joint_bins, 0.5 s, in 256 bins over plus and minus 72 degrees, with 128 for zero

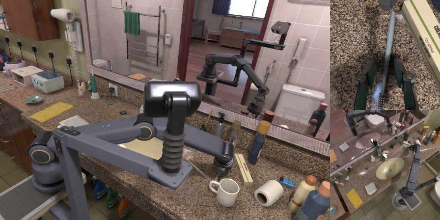R joints 51 70 -3 43 -141 -56 -81, 601 -449 932, 54 9 -84, 17 -99 0, 34. Camera -128 -589 1594, 74 46 -49, 56 -82 6

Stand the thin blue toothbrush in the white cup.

130 135 130 114 128 118 122 0
